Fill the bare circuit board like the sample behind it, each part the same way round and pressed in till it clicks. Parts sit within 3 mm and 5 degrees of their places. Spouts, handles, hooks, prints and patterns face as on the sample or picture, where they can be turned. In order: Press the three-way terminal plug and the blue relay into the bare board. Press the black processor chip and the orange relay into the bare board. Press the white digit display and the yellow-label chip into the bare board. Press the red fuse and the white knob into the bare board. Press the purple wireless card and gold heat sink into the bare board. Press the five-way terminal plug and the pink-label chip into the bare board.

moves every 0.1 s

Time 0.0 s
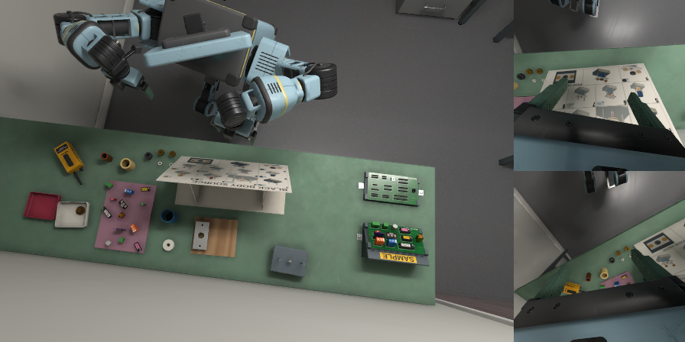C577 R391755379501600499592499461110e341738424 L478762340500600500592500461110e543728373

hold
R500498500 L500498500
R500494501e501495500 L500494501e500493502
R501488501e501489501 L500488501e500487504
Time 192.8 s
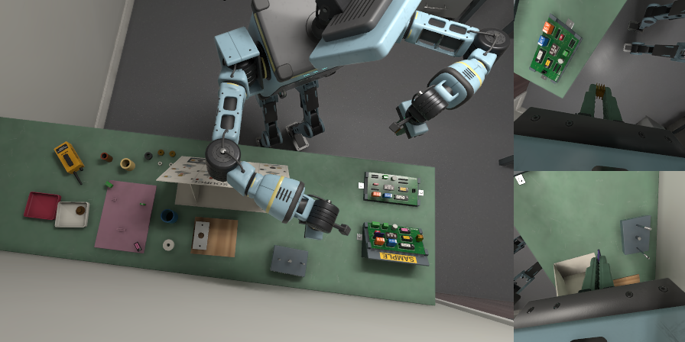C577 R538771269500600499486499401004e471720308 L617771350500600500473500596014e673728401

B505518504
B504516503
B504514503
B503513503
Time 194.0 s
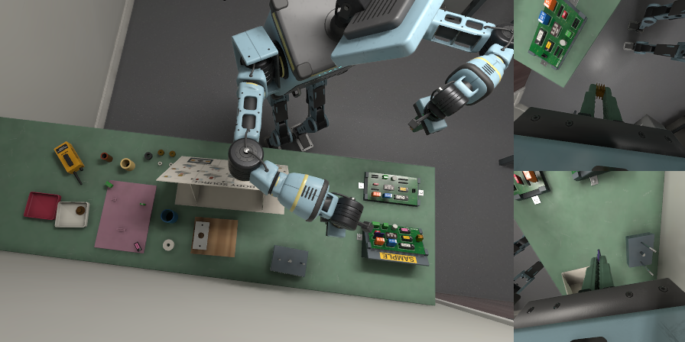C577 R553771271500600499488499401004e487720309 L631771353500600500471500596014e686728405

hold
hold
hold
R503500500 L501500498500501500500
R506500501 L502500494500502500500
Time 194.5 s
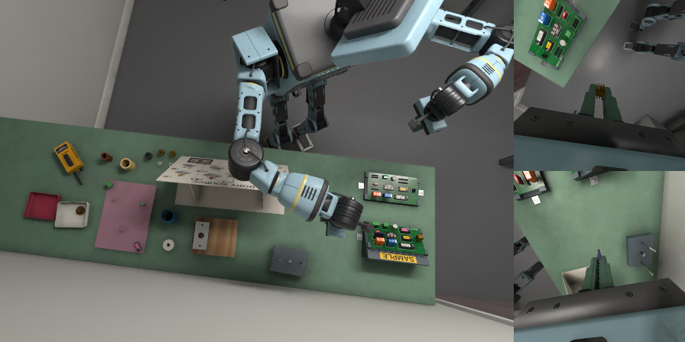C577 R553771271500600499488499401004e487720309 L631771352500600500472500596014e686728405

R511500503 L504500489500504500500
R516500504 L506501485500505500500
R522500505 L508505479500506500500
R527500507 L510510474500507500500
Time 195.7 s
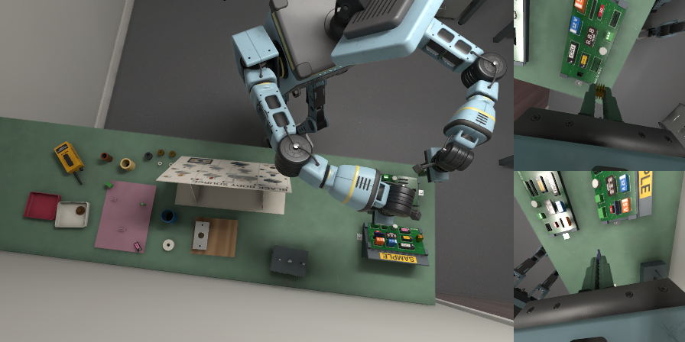C577 R590774280500600500487500401004e522722313 L644797316500600501501499600014e676740387

R523517506 L510535473499507499500
R518516504500500499500 L508531478499507499500
R512512503 L506525484499505500500
R507507502 L504519489500504500500
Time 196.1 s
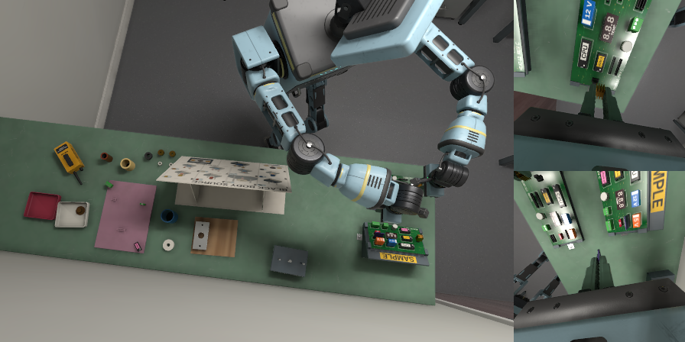C577 R599780282500600500488500401004e530727315 L648810306500600500511500599014e670746380

R503503501 L503513494
L501508498
L500503499
L500501500
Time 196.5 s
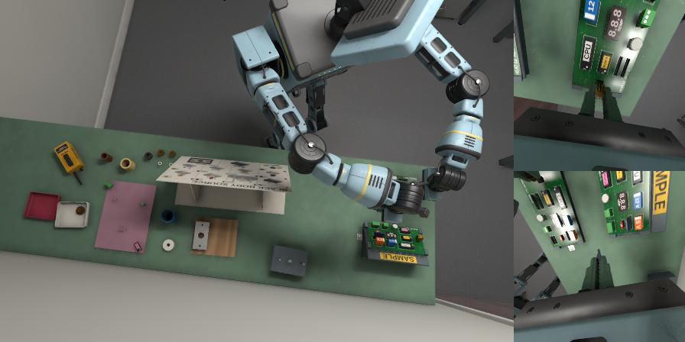C577 R599781282500600500487500401004e530727315 L649814305500600500513500599014e668748379

hold
hold
L500500500
L499501500
L499503500
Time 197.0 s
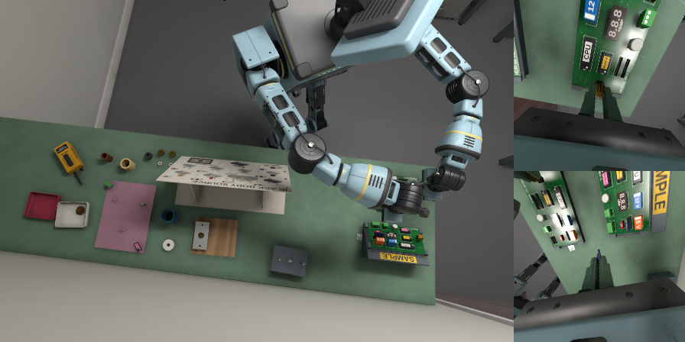C577 R599781282500600500487500401004e530727315 L649814305500600500513500599014e668749379

L500504500
L500505500
L500506500
L500507500
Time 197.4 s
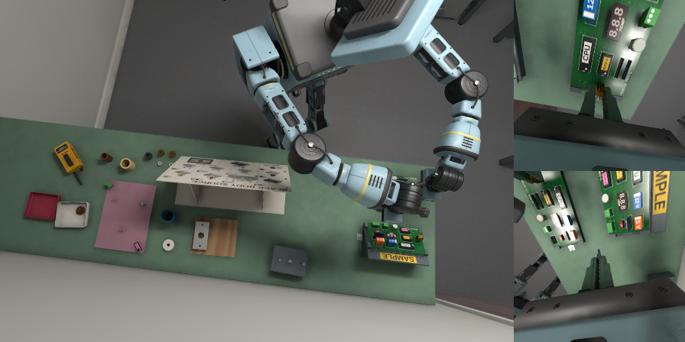C577 R599781282500600500487500401004e530727315 L648817305500600500513500599014e668750379

L500507500
hold
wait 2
L500508501
L501513502
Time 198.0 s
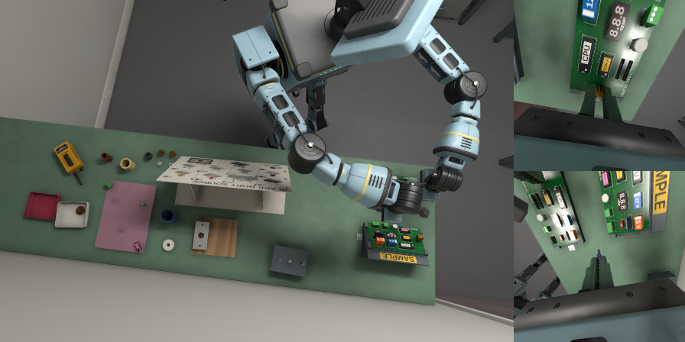C577 R599781282500600500487500401004e530727315 L648818305500600500513500599014e667750379

L501519502501501500500
L501523503
L501523503502500500500
hold
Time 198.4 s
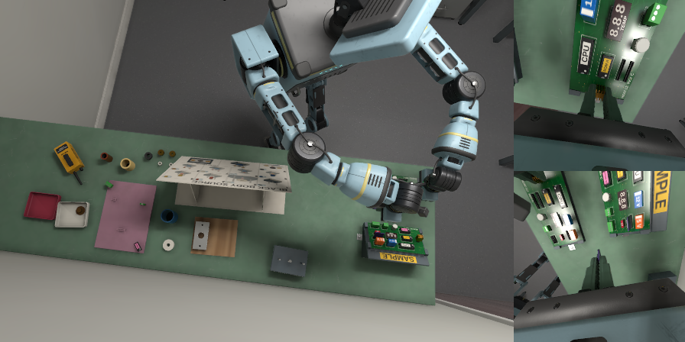C577 R599781282501600500487500401004e530727315 L648819305501600500513500599014e667751379

L501518503
hold
L501516503
L501511502
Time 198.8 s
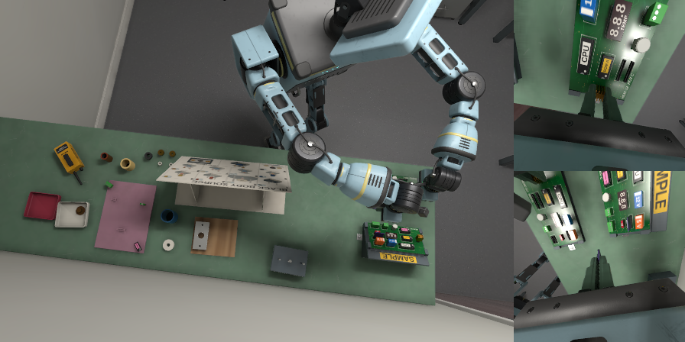C577 R599781282501600500487500401004e530727315 L648820305501600500513500599014e667751379

L501505501501500500500
L500500500500500500500
L500498500
L500497500
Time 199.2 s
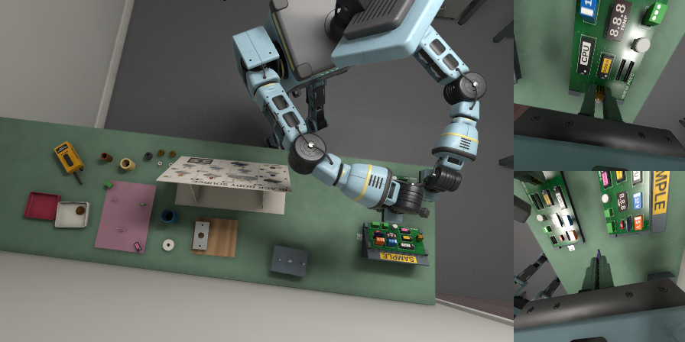C577 R600781282500600500487500401004e530727315 L648820305500600500513500599014e667751379

R500500500
hold
hold
L500500500
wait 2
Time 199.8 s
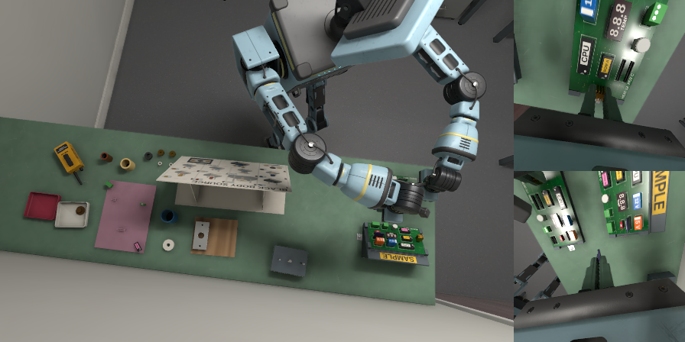C577 R600781282501600499487500401004e530727315 L648820305500600500513500599014e667751379

hold
hold
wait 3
L500500500500500500510
L500500500500500500505
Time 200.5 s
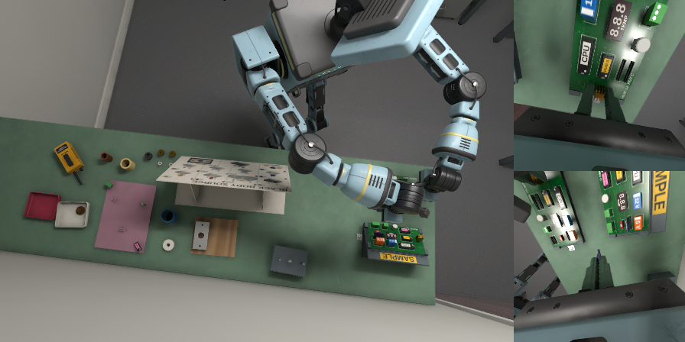C577 R600781282500600500487500401004e530727315 L648820305500600500513500599021e667751379

hold
L500498500
L500493500
R500500501 L501486501
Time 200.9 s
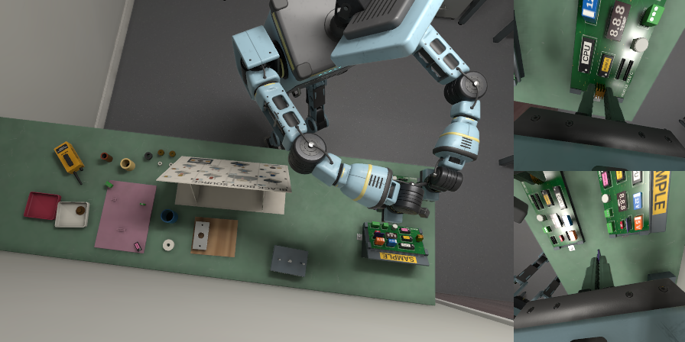C577 R600781282500600500487500401004e530727315 L648817305501600500513500599019e668750379

R501500502 L502481502500499500500
R503503507 L507476505500496500500
R506507513 L512471509500493500500
R510514520 L519471513500491501500
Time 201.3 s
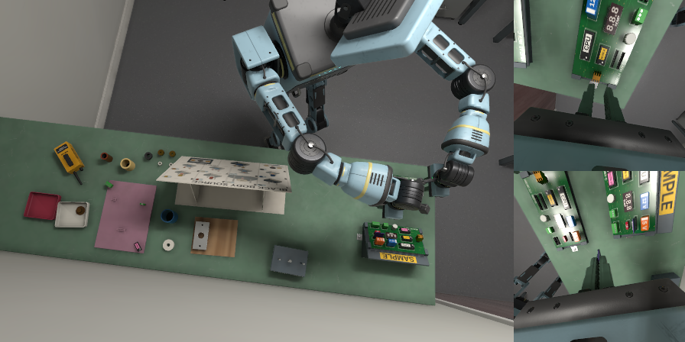C577 R601783286501600499487500401004e530727315 L652806307501600499506501600019e671745382

R513521527501499500500 L525474517500490501506
R515529532 L527482519500489500500
R516535533501500500500 L526489518500489500500
R514538530 L522495515501490500500
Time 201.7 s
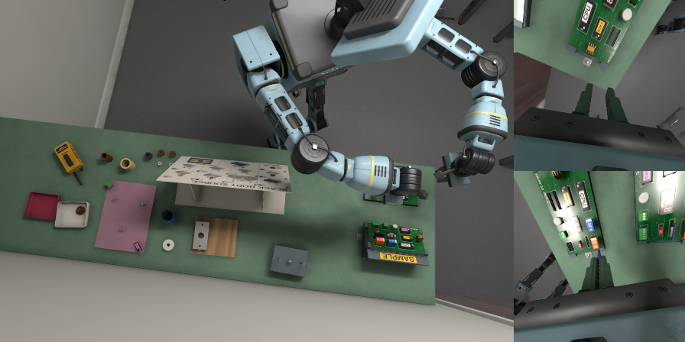C577 R608797299500600501488501401004e533733316 L664799315500600499490501599025e679742391

R511538523 L516498511501492500500
R507534516 L509500506500495500500
R504528510 L505500503
R502519505 L501500501500499500500
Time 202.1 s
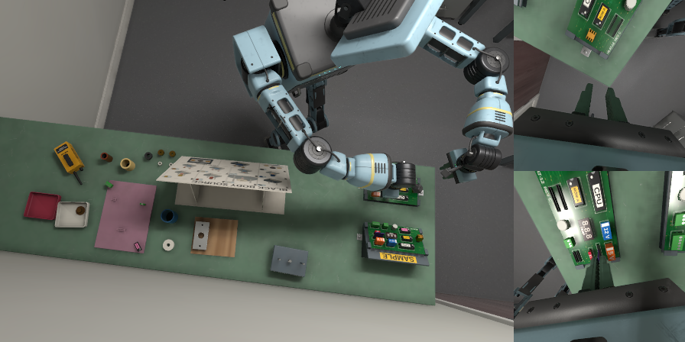C577 R611810306500600501488501401004e537740318 L667799318500600499483501599025e681741394

R501513501 L500500500
R500506499
R500502500
R500500500
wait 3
R500501500501499500500
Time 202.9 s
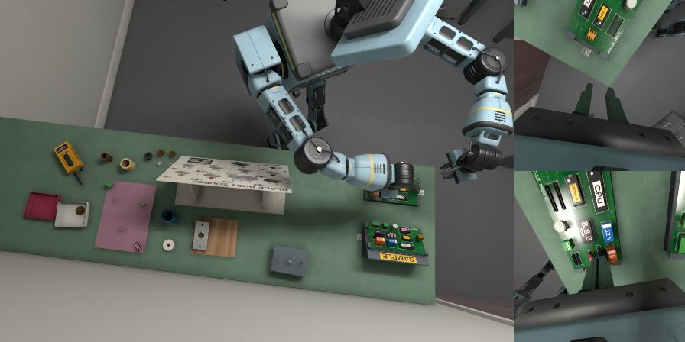C577 R611813306500600501488501401004e537742318 L667799318500600500483501599025e681741394

R500502500
R500503500500500500500
R500505500
R500508500
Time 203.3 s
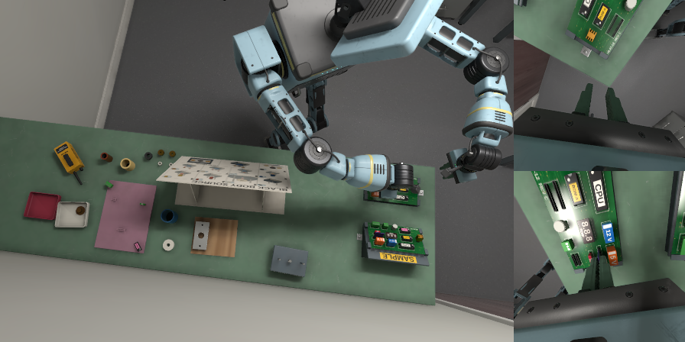C577 R611813306500600502488502401004e537743318 L667799318500600499483501599025e681741394

R500508500
hold
hold
R499507500
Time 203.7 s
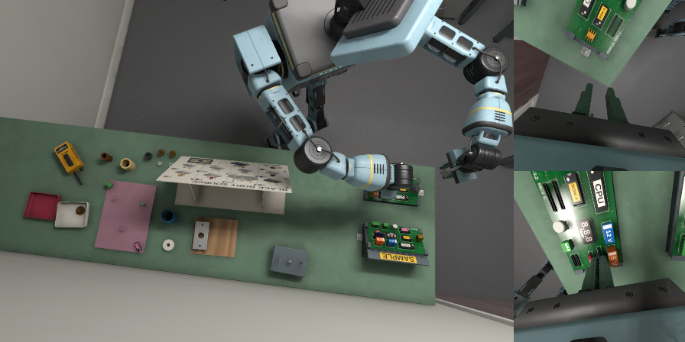C577 R611814306500600501488501401004e537743318 L667799318500600500483500599025e681741394

hold
R499508500
R499510500
R499513500
R498516500501500501500
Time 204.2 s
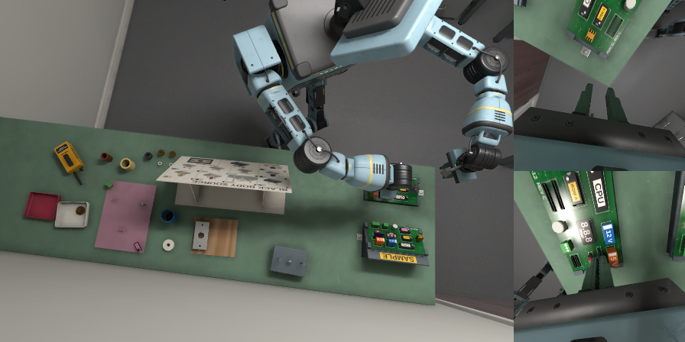C577 R611815306501600501488501401004e537744318 L667799318500600499483501599025e681741394

R498515500501500502500
R498515500
hold
hold
R499510500500500501500
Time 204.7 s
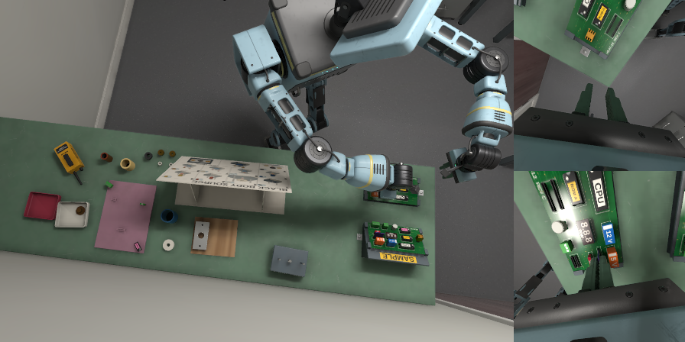C577 R611815306500600501488501401004e538744319 L667799318500600500483501599025e681742394

R499505500
R500502500
R500500500500500500500
R500499500
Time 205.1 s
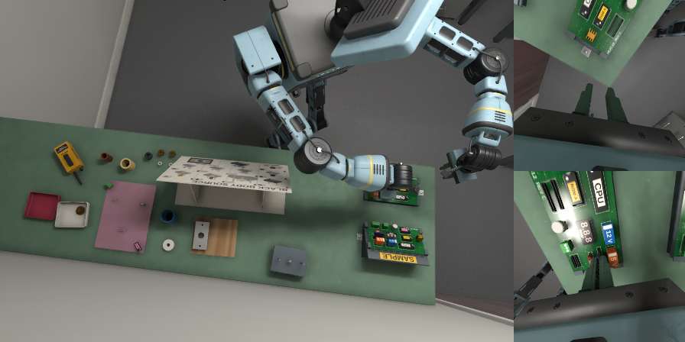C577 R611815306500600501488501401004e537744318 L667799318500600500483501599025e681742394

hold
hold
R500499500500500500510
R500499500500500500506
hold
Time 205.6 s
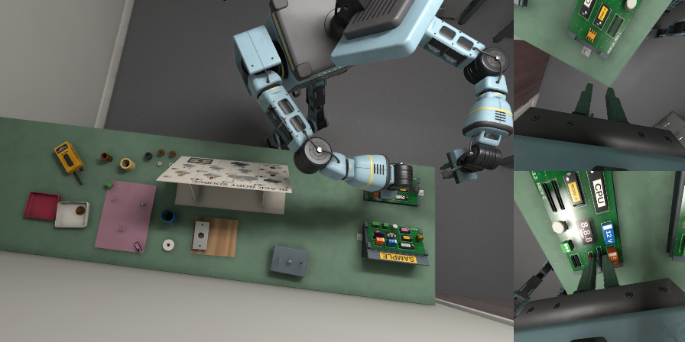C577 R611814306500600501488501401014e537743318 L667798318500600499483501599025e681741394

R500498500 L498499498
R499495500 L495495497
R497490499500502500500 L490489494
R494485497500504500500 L486484491
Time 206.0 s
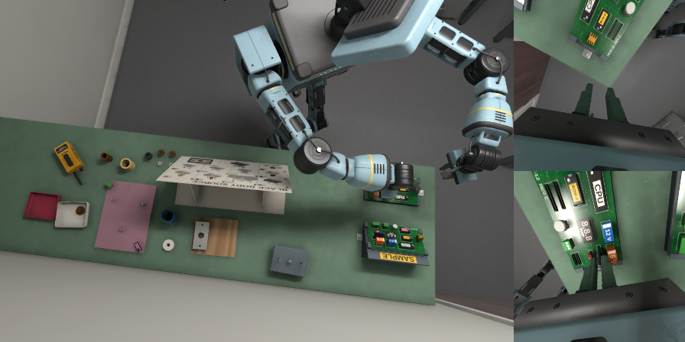C577 R611812305500600501487501401009e537742318 L665796316500600499483501599025e680740393

R489478494500507500500 L481478487
R484473491500510501500 L477472484
R479468489500513501500 L473467482
R474465487500514500517 L470465480500500501500
